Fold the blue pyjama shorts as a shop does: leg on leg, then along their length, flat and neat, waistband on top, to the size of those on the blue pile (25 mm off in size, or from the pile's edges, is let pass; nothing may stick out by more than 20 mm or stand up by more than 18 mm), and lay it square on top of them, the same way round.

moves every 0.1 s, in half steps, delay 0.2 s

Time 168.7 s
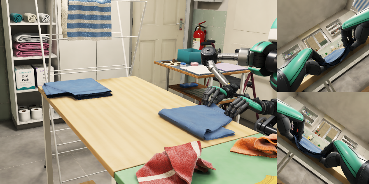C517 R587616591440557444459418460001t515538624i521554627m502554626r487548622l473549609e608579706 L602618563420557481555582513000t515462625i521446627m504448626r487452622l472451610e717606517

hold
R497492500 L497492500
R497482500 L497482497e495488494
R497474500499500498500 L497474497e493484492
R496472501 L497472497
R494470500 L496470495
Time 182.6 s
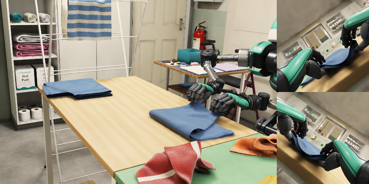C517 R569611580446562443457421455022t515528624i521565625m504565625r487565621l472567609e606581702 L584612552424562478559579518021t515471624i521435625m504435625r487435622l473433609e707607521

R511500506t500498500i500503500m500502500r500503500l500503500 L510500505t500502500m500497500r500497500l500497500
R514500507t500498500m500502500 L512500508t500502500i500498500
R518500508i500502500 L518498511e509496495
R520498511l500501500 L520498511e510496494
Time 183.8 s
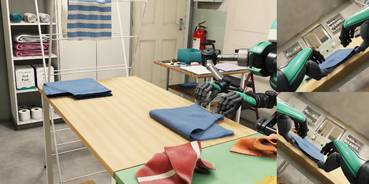C517 R580609586446562443457421455031t514524624i521570625m504570625r487570621l472572609e609580708 L594610557424562478559579518030t515476624i521431625m504430625r487430622l472428609e712608519

R504462502 L505462503e496480493
R500456500 L500456500e491476492
R496450498 L495452497
R495456497 L495456497
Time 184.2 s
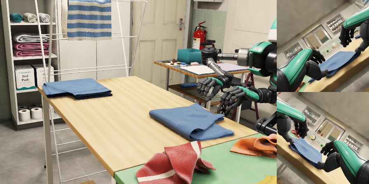C517 R582602586446562443457421455031t514524624i521570625m504570625r487570621l472572609e609577709 L596603558424562478559579518030t515476624i521431625m504430625r487430622l472428609e711604517

R495472497 L496470498500502500500
R497488500
hold
hold
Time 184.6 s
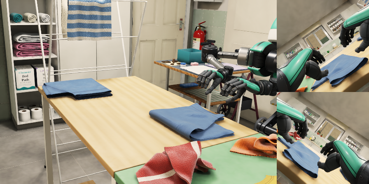C517 R581595586446562443457422455031t514524624i521570625m504570625r487570621l472572609e609575709 L595596558424562478559579517030t515476624i521431625m504430625r487430622l472428609e710602517

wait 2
B501500500
B505500500
B511500500
B517499499
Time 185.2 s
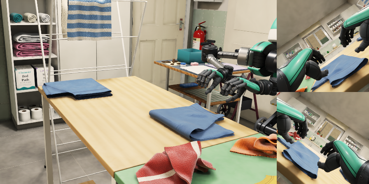C517 R581595586446562443458421455031t514524624i521570625m504570625r487570621l472572609e609575709 L595596558424561478559579517030t515476624i521431625m504430625r487430622l472428609e709602517

B522499499
B527499499
B531499499
B533499499
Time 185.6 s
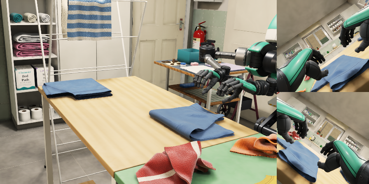C517 R574595583446562443457421455031t514524624i521570625m504570625r487570621l472572609e601575705 L588596554424562478559579517030t515476624i521431625m504430625r487430622l472428609e701602512

B535499499
B537499499
B537499499
B536499499
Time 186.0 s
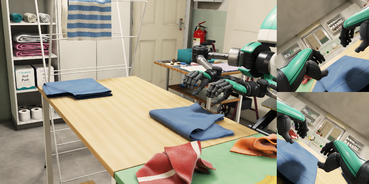C517 R561595576445562444457421455031t514524624i521570625m504570625r487570621l472572609e588575699 L575596548424562479559579517030t515476624i521431625m504430625r487430622l472428609e688602505

B535499499
B533499499
B529499499
B525499499
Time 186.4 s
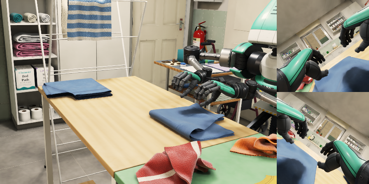C517 R547595569445562444457421455031t514524624i521570625m504570625r487570621l472572609e575575692 L561596541424562479559579517030t515476624i521431625m504430625r487430622l472428609e674602498

B520499500
B515500500
R503498500 B509500500
hold
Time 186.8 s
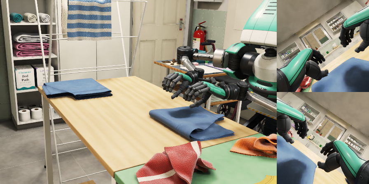C517 R538595565445562444457422455031t514524624i521570625m504570625r487570621l472572609e567575688 L552596536424562479559579517030t515476624i521431625m504430625r487430622l472428609e666602494

hold
hold
hold
hold
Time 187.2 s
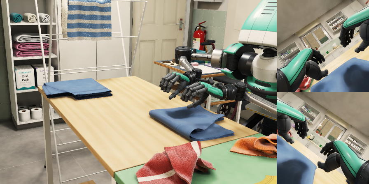C517 R537595564445562444457421456031t514524624i521570625m504570625r487570621l472572609e567575687 L551596536424562479559579517030t515476624i521431625m504430625r487430622l472428609e665602494

R493498495506500492500t501499500r500501500l500501500 L495498491503498492500t500501500i500499500m500499500r500499500l500499500
R488494492511500485500t501498500i500501500m500501500r500502500l500502500 L492494485508498482500t500502500i500498500l500498500
R484492488515502481500 L490494482510498475500
R483494486518502479500t500498500i500502500m500502500r500502500l500502500 L489496481512496474500t500502500i500498500m500498500r500498500l500498500
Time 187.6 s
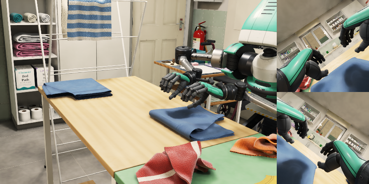C517 R536595564447565446454424453031t515524624i521570625m504570625r487570621l472572609e566573686 L550596535427565479562576519031t515476624i521430625m504430625r487429622l472428609e664600494

R483492486519502476500 L486494478510496472500
R481492485519500476500t500498500i500502500m500502500r500502500l500502500 L487494476512496471500t500502500i500498500m500498500r500498500l500498500
R481494485520502474500 L487494476513496470500e476466500
R481496485520502474500t500498500i500502500m500502500r500502500l500502500 L487496476513496470500t500502500i500498500m500498500r500498500l500498500
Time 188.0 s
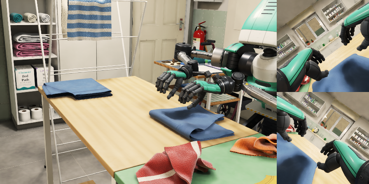C517 R533595561459580456442440445035t515522624i521572625m504572625r487573621l472575609e564567681 L548596530442579484575561526035t515478624i521428625m504428625r487427622l472425609e659595493

R480496483520502472500e494462463 L488496474515496468500
R480498483520502472500t500498500i500502500m500502500r500502500l500502500e494464457 L488498474515494468500t500502500i500498500m500498500r500498500l500498500
R481500485520502472500t500498500i500502500e495472454 L488500474516494470500
R483506483519504473500t500497500i500502500m500502500r500502500l500502500e493482450 L489506475516494470500t500503500i500498500m500498500r500498500l500498500
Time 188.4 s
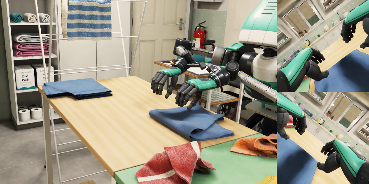C517 R529594558476592469432461438039t515520624i521574625m504574625r487575621l472577609e563559673 L546596525462592491586539534039t515480624i521426625m504426625r487425622l472423609e653588495

R483512483519504473500t500498500e495486451 L490512477518492471500
R483518486517504474500t500498500i500502500m500502500r500502500l500502500 L492516475516492473500i500498500m500498500r500498500l500498500
R484518488516504476500 L492516475516492476500
R487520488517502477500t500498500i500502500m500502500r500502500l501502500 L492518478514494477500t501502500i500498500m500498500r500498500l500498500
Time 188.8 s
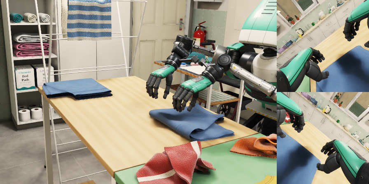C517 R526597555495598483425485436043t515518624i521576625m504576625r487577621l472579610e561556663 L544598520483599502590515542043t514483624i521424625m504424625r487424622l472421609e647585498

R488520486516502478500 L493518480513494478500
R489518488513502481500 L496518483510494481500
R493510495506502489500 L498512491506496489500
hold
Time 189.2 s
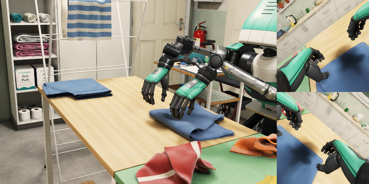C517 R523601553512599494423505436047t515516624i521578625m504578625r487579621l473581610e561558652 L543602516500599512588495546047t515484624i521422625m504422625r487422622l472419609e642583501

hold
hold
R502508496501500502500 L502508496
R505518493 L502516493
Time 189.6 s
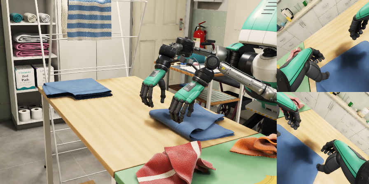C517 R523602553515599496423509437047t515516624i521578625m504578625r487579621l473581610e561558652 L543603516503599513588491547047t515485624i521422625m504422625r487421622l472419609e641583501

R506524492 L502522493
R506524495 L503524495
R503526497 L502526496
R502526499 L502526496
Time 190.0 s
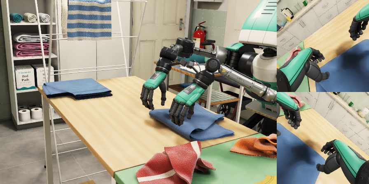C517 R524606551514599496423509437048t515516624i521578625m504578625r487579621l473581610e560560651 L544607514503599513588491547047t515485624i521422625m504422625r487421622l472419609e643585501

R502524499e500502500 L502526499
R502520499 L502522499
R500512500 L501510502
hold
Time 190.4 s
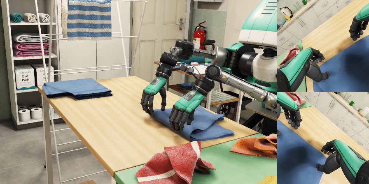C517 R524611551514599496423509437048t515516624i521578625m504578625r487579621l473581610e560561650 L544613514503599513588491547048t515485624i521422625m504422625r487421622l472419609e644588500

hold
R501498502 L500500500
Lt499500500
hold
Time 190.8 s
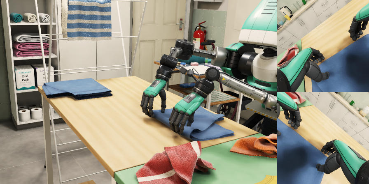C517 R524612551514599496423509437048t515516624i521578625m504578625r487579621l473581610e560561650 L544613514503599513588491547048t515485624i521422625m504422625r487421622l472419609e644588500

hold
R500500500
R500502500 L500502500
R502504499 L501504502
R503506500 L501504502t500500501
R503506500 L500504500
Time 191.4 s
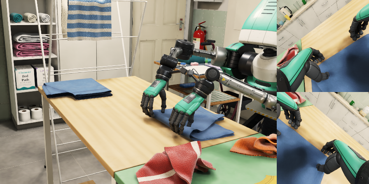C517 R524613551514599496423509437048t515516624i521578625m504578625r487579621l473581610e560561650 L544614514503599513588491547048t515485624i521422625m504422625r487421622l472419609e644588500

R501504502 L500504500
R500504500 L501504502
R500504500 L501504502
R500504500 L500504500
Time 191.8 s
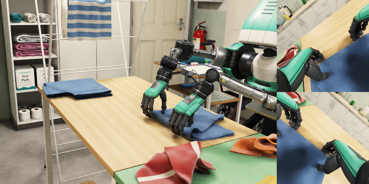C517 R524614551514599496423509437047t515516624i521578625m504578625r487579621l473581610e560562650 L544615514503599513588491547048t515485625i521422625m504422625r487421622l472419609e644589500

R503504500 L500504500t501500499
R503506500
hold
R500504500t501499500 L500502500t500499500
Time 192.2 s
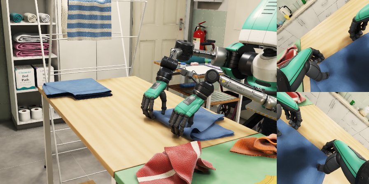C517 R525615551514599496423509437047t515516624i521578625m504578625r487579621l473581610e560562650 L544616514503599513588491547048t515485624i521422625m504422625r487421622l472419609e644589501

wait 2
Rt500501500i500498500m500499500r500498500 Lt500498500i500501500m500501500r500502500l500501500
Rt500504500r500494500l500494500 L500502500t500495500i500502500r500505500l500506500
Rt500501500i500499500r500499500l500501500 Lt500499500i500501500r500501500l500501500
Rt501505500i500498500m500499500r500496500l500496500 L500504500t500494500i500503500m500501500r500504500l500504500
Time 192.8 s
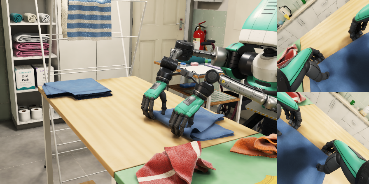C517 R525615551514599496423509437046t515516624i521577625m504577625r487577621l473580610e560562650 L544616514503599513588491547046t515484624i521422625m504422625r487423622l472421609e644589501

R500504500t500501500r501500500l500500499 Lt500499500i500501500r501500500l500500499
Rt501503500i500498500r500496500l500495500 Lt500496500i500501500r500503500l500503500
R500506500t501516498i500492499m500496500r500497500l500496500 Lt501486498i500506500m500504500r500503500l500503500
Rt503529493i499485497m500492498r500497500 L500504500t500496500i500503500r500501500l500501500
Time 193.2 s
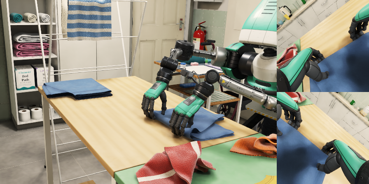C517 R525615551514599496423509437043t515517624i521575625m504577625r488574621l473577609e560562650 L544616514503599513588491547044t515483624i521424625m504423625r488426622l472424609e644589501

R500504500t504538487i499481495m500489497r500497500l500497500 Lt501490499i500505500r500503500l500503500
R499504498502500499500i499484495m500490497r500495500l500495500 L499504498500500497500t502478494i500512497m500507498r500504500l500504500
R499504498t501512496i500491498m500493499r500493500l500493500 L499504498t504465487i500519495m500510497
Rt500502501i500493499m500497501r500494500l500494500 Lt503468487i499517495m500510497r500504500l500504500
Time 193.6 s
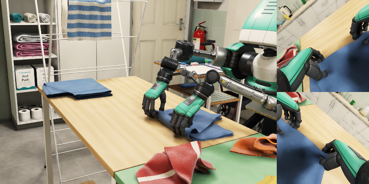C517 R525615551515599497423509437006t517544618i520563623m504566622r487570621l473572609e560562650 L544616514504599514588490547029t515473623i521431625m504428625r487429622l472428609e644589501

R501504502502500499500t499498502i500495500m500499501r500495500l500495500 L500504500t502482493i499511497m500507499r500505500l500504500
Rt499496502i500496500m500499501r500495500l500496500 L500506500502500499500t501489496i499509498r500505500l500505500
Rt499495502i500497500l500496500 Lt500492498i500508499r500505500l500505500
R500504500503500497500t498495502 L502506499502502496500t500494499r500504500l500504500
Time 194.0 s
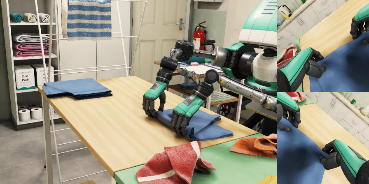C517 R525615551516599497423510437007t517541620i520563624m504564624r487563622l473564609e560562650 L544616514504599514588490547005t517457619i520438623m504436623r487435622l472433609e644589501

Rr500498500 Lm500503500r500504500l500503500
R500506500503498497500t499502500i500494499m500498500r500498500 L500506500502500496500t500493498i500508498m500504500l500503500
R501506502503498497500t500508498i500492498m500496500 Lt500492497i500509498r500503499
R501504502503500497500t501518492i500486495m500494498l500499500 L500506500502500496500t501486494i500512497m500506499
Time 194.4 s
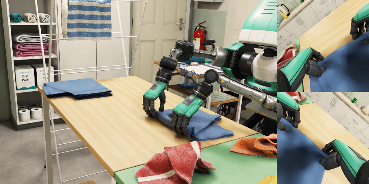C517 R525615551517599499423512437008t517539621i521562625m504563624r487561622l472562609e560562649 L544616514506599515588488547005t517458621i521438624m504437624r487439622l472438609e643588501

R500504500503500497500t502523490i499484494m500493498r500498500 L501506502502500496500t501484493i500513496l500501500
R500506500503500497500t502524488i499482493m500493497r500497500l500498500 L501506502503500495500t502477488i499517493m501508497r500502500
R500506500503500497500m501493497 Lt502475487i499518493m501508497r500503500l500502500
R500504500503500495500t502525487i500481493m501492497r501497499l500498500 L500506500502502496500
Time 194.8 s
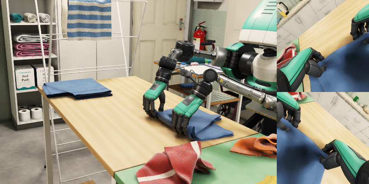C517 R525615551519598500424515437004t517542621i520561624m504560624r487560622l472561609e560562648 L544616514508598516587485547004t517458621i521439625m504439624r487440622l472439609e642588502

R500504500503498495500l500498500 L500506500503502495500t502475487i499519493m500508497
R500506500505498496500i499480493 L500506500503500495500m500509497r501502500l501501500
R500506500505500496500m500492497r500497500 L500506500503500495500t502474487r501503500
R500506500505500496500t502526486i499479492l500499500 L500506500502500493500t502474486i499520492l500502500
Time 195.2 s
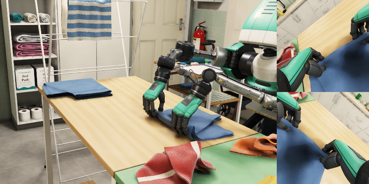C517 R525615551522598502425519437003t518542621i521561625m505560624r488558622l472558609e560563646 L544616514511598518587482546003t517458621i521439625m504440624r487442622l472441609e641587503

R500506500505500496500m500491497 L500506500502500493500t502473486i499521492m501509496r500503499
Rr500497499l500499500
Rt502527486l500499500
R500504500i500479492 Lm500509496l500501500
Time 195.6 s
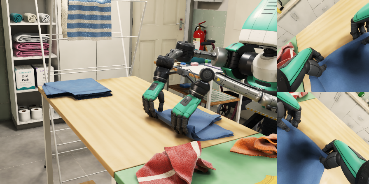C517 R525615551524597504425522437003t517542621i520561625m504559624r487557622l472557609e560563645 L544616515514597519587478545002t517457621i519439625m504441624r487443622l472443609e640587504

Rl500499500
Ri500478491m501491496r500497499 L502506499t503473485
Rt502528485 Lr500502500
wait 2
R503490500498500501500l500499500 L503492500498500501500
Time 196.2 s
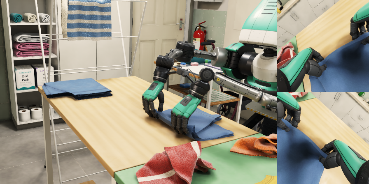C517 R525615551524597505425522437003t519542622i525560626m505559625r487556622l472556609e560563645 L544616515514597519587478545002t517457622i519439625m504441624r487444622l472444609e640587504

R504476502497500503500 L506478500498500504500i501522491
R504464502495500504500 L506466500497498505500m501509496
R505458503495500507500m500490496 L507460502497498505500
R505458503495500507500 L505458503498500507500t502472485r500502499
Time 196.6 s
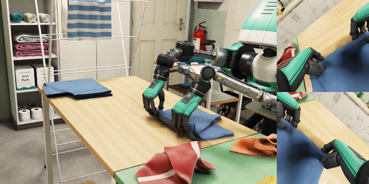C517 R525611551523597503425519437003t519542622i525560626m505559625r487556622l472555609e560561646 L545612514512598518587481546002t518458622i522439625m504441624r487444622l472444609e641586503

R505458503495500507500 L505458503497500508500
R505456503494502505500 L505456503497500508500m500510496
R507454502494502505500i495478491 L507456502495500507500l500501500
R508452503494502505500e506474516 L508454503495502507500
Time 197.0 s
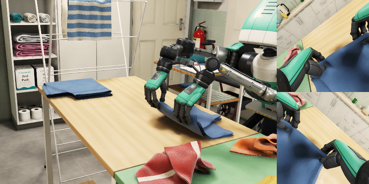C517 R526602552518598499423513437003t519542622i525560626m505559625r487556622l472555609e561558650 L546603515506599516588487546002t519457622i523439626m505441624r487445622l472444609e642583501

R510450505495502507500r501497500e506476516 L510452505497502508500
R511450506495500507500t501529485e505480514 L510450505497502508500i497522491
R511448506494500508500e504482517 L510450505495500507500
R511448506494502508500m500490495l501499500e505482514 L510450505495502507500t501472485
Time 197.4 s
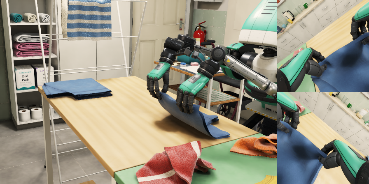C517 R528592552513599495422507437003t519542622i524560626m505558625r487555623l472555609e562554653 L547593515501599513589493546002t519457622i521439626m505442625r487445622l472445609e643580500

R512448508494502505500t501530484i496477490e506484516 L511450504497502508500i501523491
R514448507494502505500e506482513 L511446504497502508500r500501500
R514448507494502508500r500497499e508480515 L512448505497502508500t502472485
R514446507494502508500m500489495 L512448505495502507500m500510496r500502500
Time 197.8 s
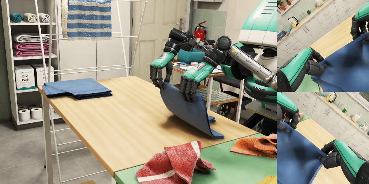C517 R530581553508599490421500438003t520542622i525560626m504559625r488554623l473554609e563550656 L549582516495599510589500545001t518457622i518439626m504442625r487446622l472445609e643577499

R514446507495502507500 L511448504494502508500t502471484l500501500
R512450505495502507500 L510450502495502510500
R512450505494504508500 L508450501497502508500i502524490
R514450504494504508500 L510450502497502508500e506476498
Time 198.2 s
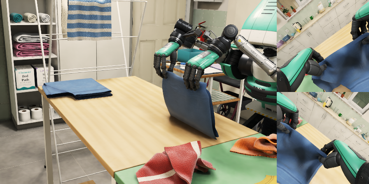C517 R533570554502599486421493440003t520542622i525560626m504558625r487554623l473554609e565546658 L551572517489599506590507543001t518457622i518439626m504442625r487447622l472445609e644573499

R515450502495504507500 L510450502497504508500
R515452502495502507500 L510452502497504508500i494523491
R514454504495502507500 L508454501497504508500t499469483m501511495
R512456505495504507500e511480506 L508456501497502508500
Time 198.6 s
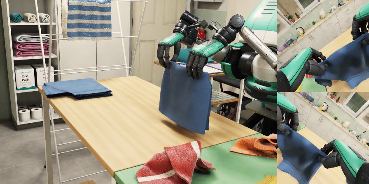C517 R535560555496598483420486442003t520542622i525560626m504558625r487554623l473554609e566542659 L552561517483599504590513541001t521458622i525440626m504442625r487447622l472446609e645568498

R514458504495504507500e512478505 L508458501497502508500i499524490r500501500l500501500
R515458502494502505500 L508458501495502507500i501525489r500501500
R513460502494502505500 L508460501497504505500
R511464504495502507500 L506464500497502505500
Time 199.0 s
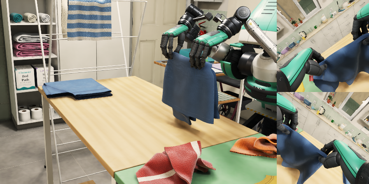C517 R538551555491597479419481444002t520542622i525560626m504558625r487554623l473554609e568538660 L554552517478597502590520539001t520457622i521439626m504443625r487448622l472446609e645565499

R510468502497502505500 L506468500497502505500i502525490
R508480501 L506480500
L503492500
R501498502 L500498500501500502500r500501500
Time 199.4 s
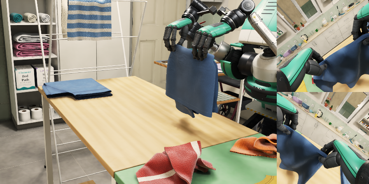C517 R539545556487596477419476446002t520542622i525560626m504558625r487554623l473554609e570536660 L555546517475597501590523537000t520457622i519440626m504444625r487448622l472447609e645563499

hold
Lt500469483
L503498500
Lm500510495
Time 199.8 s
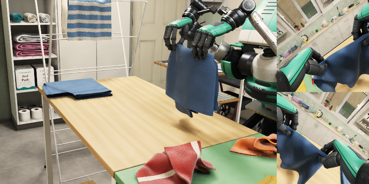C517 R539545556487597477419477446002t520542622i525560626m504558625r487554623l473554609e570536660 L554546517474597501590524537000t520457622i519440626m504444625r487449622l472447609e646563499

Ll500501500
R501498502 L503498500
hold
hold
